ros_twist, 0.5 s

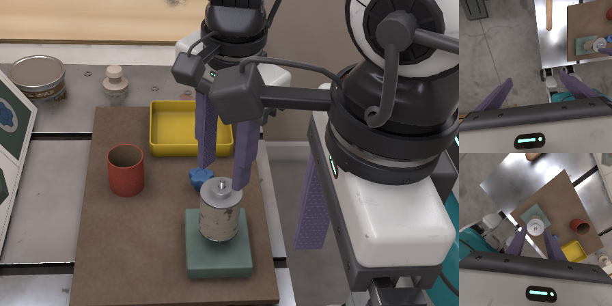R 405 -28 175, 0 1 -100, 71 -71 -1, 46. L 357 259 304, 0 0 -100, 0 -100 0, 128. Base. Camera 478 494 685, -11 -73 -68, -99 9 7

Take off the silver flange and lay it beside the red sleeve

right_twist: {linear: {x: 0.002, y: 0.000, z: -0.059}, angular: {x: -0.01, y: -0.02, z: 0.00}}
right_gripper: {position: 0.046}
left_twist: {linear: {x: 0.000, y: 0.000, z: 0.000}, angular: {x: 0.00, y: 0.00, z: 0.00}}
left_gripper: {position: 0.128}
cmd_vel: {linear: {x: 0.000, y: 0.000}, angular: {z: 0.000}}
